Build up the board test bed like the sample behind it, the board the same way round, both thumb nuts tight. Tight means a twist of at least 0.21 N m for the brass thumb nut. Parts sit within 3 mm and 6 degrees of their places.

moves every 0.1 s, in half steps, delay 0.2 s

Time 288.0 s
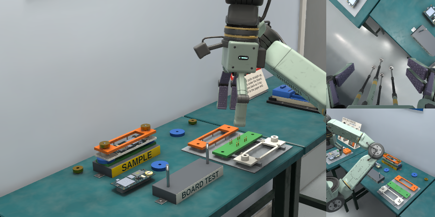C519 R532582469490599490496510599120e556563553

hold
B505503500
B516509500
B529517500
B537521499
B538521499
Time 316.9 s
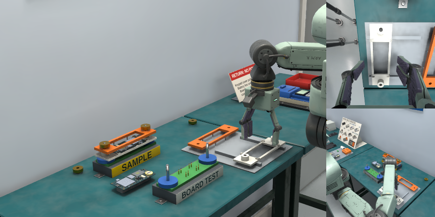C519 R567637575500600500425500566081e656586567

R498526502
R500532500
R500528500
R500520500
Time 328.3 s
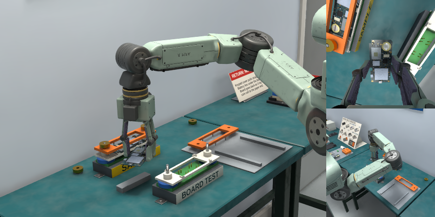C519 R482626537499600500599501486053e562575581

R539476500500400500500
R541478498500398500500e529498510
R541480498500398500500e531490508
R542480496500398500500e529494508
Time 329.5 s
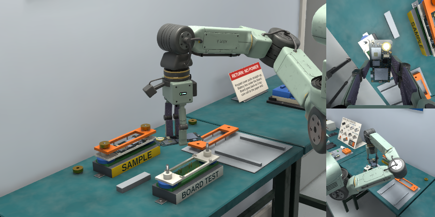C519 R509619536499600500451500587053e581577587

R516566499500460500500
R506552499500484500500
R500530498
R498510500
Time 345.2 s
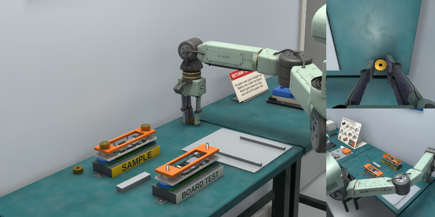C519 R520647646500600500423500564027e593592591

R504468419500440500500
R506474399498430500500
R507474391498426500500
R509472385498424498500e544494494
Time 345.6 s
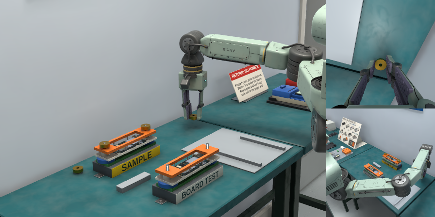C519 R521639631499600501404499529027e602588590

R508472387498426498500
R506474387498424500500
R506474387498422500500
R506472389498424500500e516478493
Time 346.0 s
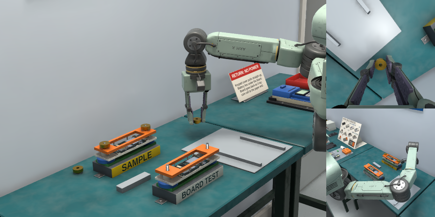C519 R523633607500600501404500474027e611586589

R507472385498422498500e510464490
R507474385498424498500e504472493
R507474385498422500500
R506474389496424499500
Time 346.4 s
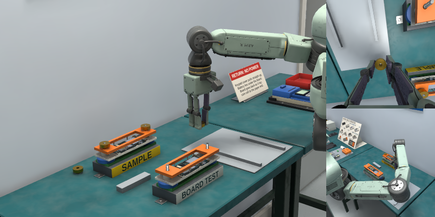C519 R524627583500600502432501426027e613581587

R506474389498424498500
R507474393498428498500
R504480407498438500500
R503500435498456500500
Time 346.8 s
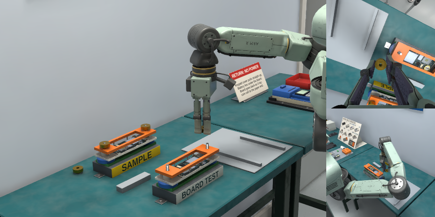C519 R525622560500600501480501402027e609580588

R501518464498474500500
R501518486
hold
hold
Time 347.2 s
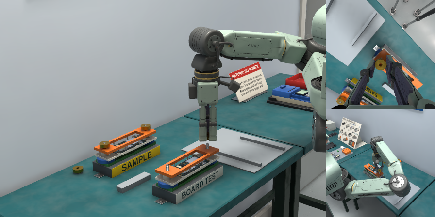C519 R526624551500600500502500400027e605582589

R500500500
hold
R500504500
R500508500
R500510500
R500510500
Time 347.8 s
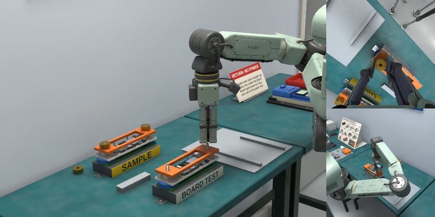C519 R526624551500600500502500400027e605583589

R500508500
R500506500
R500504500
hold
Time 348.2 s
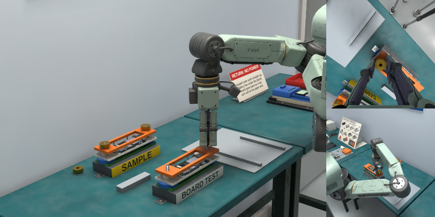C519 R526626551500600500502500400027e606584589

hold
hold
R500506500500498500490
R500512500500506500500
R500510500500550500500e509476494
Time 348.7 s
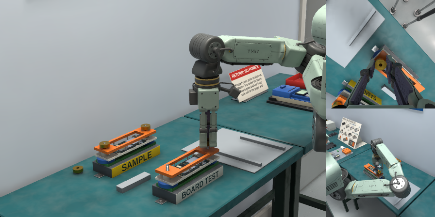C519 R526627551500600500502500400027e606584589

R500504500500596500500
R500504500500618500500
R500504500500624500500
R500504500500620500500e511460486
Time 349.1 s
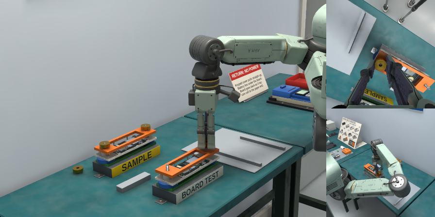C519 R526628551500600500458500409027e608577587

R500504500500624500500e508476491
R500504500500622500500e502500500
R500504500500622502500e503496496
R500504500500622502500e502500498
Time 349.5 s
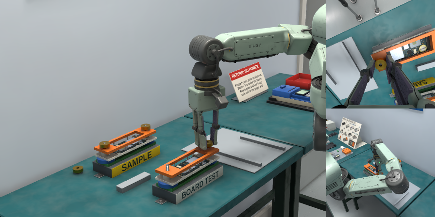C519 R526628551500600501403500476027e609572585

R500504500500624500500e502498500
R500504500500622500500e502500500
R500504500500622502500e502502500
R500504500500622502500e502502500
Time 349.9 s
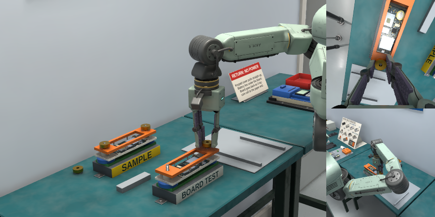C519 R526628551500600500421500561027e609571585

R500504500500624500500e501508504
R500504500500624500500e500506502
R500504500500624500500e502498498
R500504500500624500500e502502500
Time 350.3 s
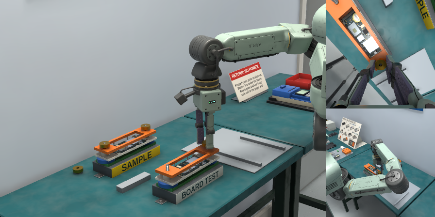C519 R526628551500600500508500600027e609571585

R500504500500624500500e502496498
R500504500500624500500e502502502
R500504500500626500500e502498500
R500504500500624500500e502500500
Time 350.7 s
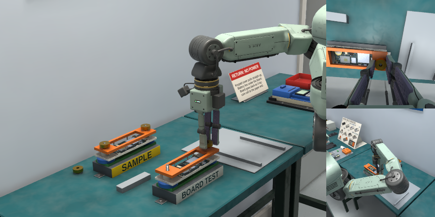C519 R526628551500600500583500556027e609571585

R502504500500622500500e500508502
R500502500500624500500e502498498
R500502500500616500510
R500502500500574500500
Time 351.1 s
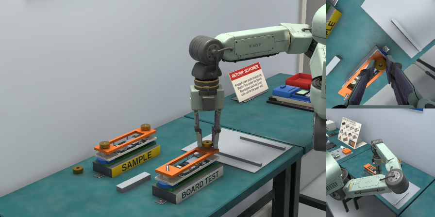C519 R526628551500600500595500470027e609571585

R500502500500526500500
hold
R500500500500492500500
R500500500500450500500
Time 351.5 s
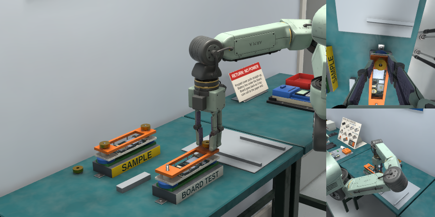C519 R526628551500600500580500440037e610566583

R500500500500404500500e489550522
R500500500500384500500
R500500500500378500500
R500500500502376500500
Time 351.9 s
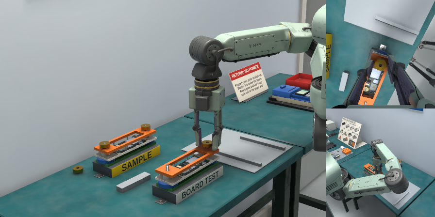C519 R526628551500600500600500493037e609575587

R500500500502378500500e492526509
R500502500500378500500e493520505
R500500500500378498500e498502502
R500500500500378500500e498502500
